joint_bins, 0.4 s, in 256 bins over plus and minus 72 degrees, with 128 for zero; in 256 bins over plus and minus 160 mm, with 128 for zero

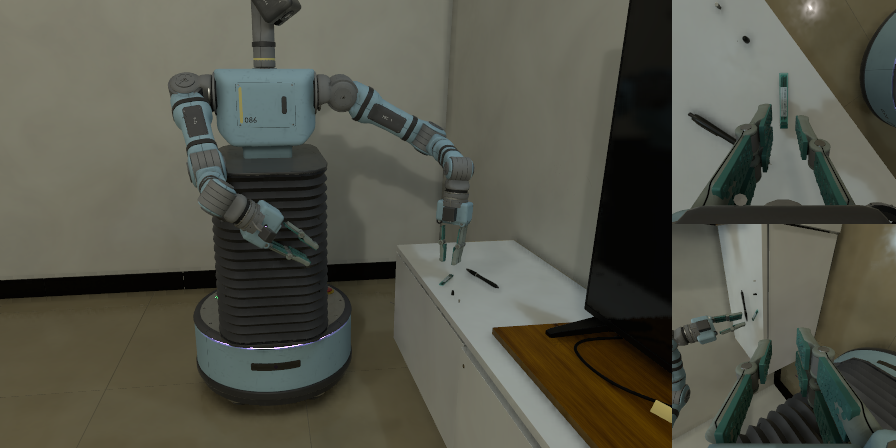R joints 49 -13 43 -135 97 4, 460 75 584, -22 77 -59, 6 -60 -80, 26. L joints -11 64 94 67 -76 -37, 297 469 493, 8 -7 -99, -64 -77 0, 25. Torso joints 37. Camera 1545 0 963, -95 12 -28, 13 99 0

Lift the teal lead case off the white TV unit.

128 128 128 128 128 128 55 129 126 127 125 127 127 52 128
